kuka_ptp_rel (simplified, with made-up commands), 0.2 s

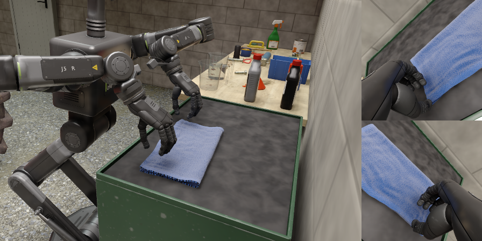R joints 10 104 6 137 83 -62 46, 360 -312 53, -3 -1 -100, 99 11 -3, 30, tips 15 24 124, 21 69 126, 4 70 125, -13 70 121, -28 72 109. L joints 113 12 -92 119 72 -88 100, 369 -57 47, -3 0 -100, -99 16 3, 30, tips 15 -24 125, 21 -69 125, 4 -70 125, -12 -70 121, -27 -72 109. Torso joints 257. Camera 581 -944 438, -22 88 -42, 96 27 7

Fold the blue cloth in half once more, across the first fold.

R: PTP_REL {A1 -7.47, A2 4.96, A3 7.38, A4 -1.45, A5 5.54, A6 6.14, A7 -5.63}
R: GRIP(29.9)
L: PTP_REL {A1 1.31, A2 1.55, A3 1.80, A4 1.04, A5 2.15, A6 -1.00, A7 -0.86}
